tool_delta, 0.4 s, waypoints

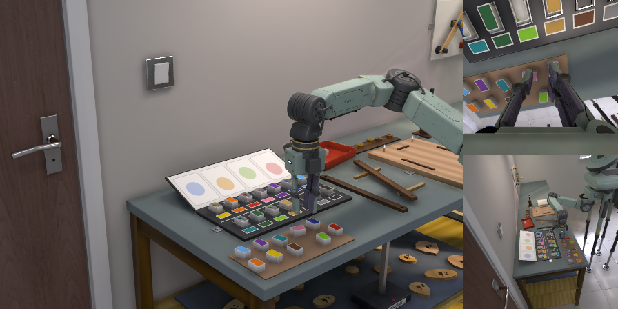R 172 625 1352, 0 100 1, 90 0 43, 27. Base. Camera 685, 0 34 94, 100 1 0

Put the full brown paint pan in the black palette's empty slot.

R413430506500499476500 B500500500
